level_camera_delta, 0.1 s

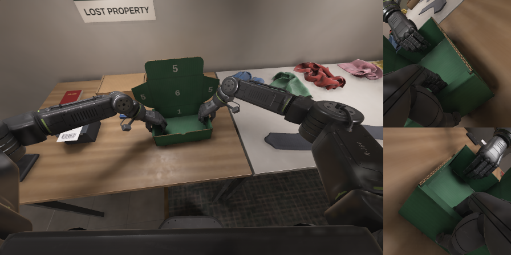R 70 518 414, 5 100 1, -98 5 -17, 4, tips 14 30 103, 17 46 105, 4 47 105, -11 48 102, -23 50 91. L -152 516 365, -5 100 -1, -97 -5 -25, 26, tips 12 -22 104, 18 -60 105, 3 -60 105, -10 -60 102, -23 -56 92. Base. Head -1 53. Camera 554, 0 80 60, 100 0 0

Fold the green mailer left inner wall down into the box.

R500501500500500500496t503528485i499478488m500494497r500499500l500500500 L500500500500500500480t502481494i500510498m500504498r500504500l500499499 B500500500
